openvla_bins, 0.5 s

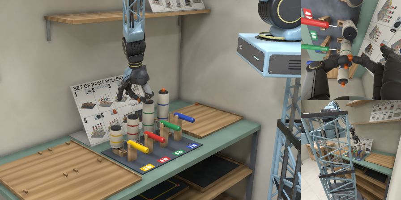R -52 0 1680, 7 83 55, -80 -29 53, 9, tips 0 -19 157, 30 94 176, 0 13 160, -30 95 177. Base. Camera 750, 1 -95 -32

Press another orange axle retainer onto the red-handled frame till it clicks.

112 162 120 128 128 128 0 128 128 128 128 128 128 128 129 129 128 128 128 128 128 128
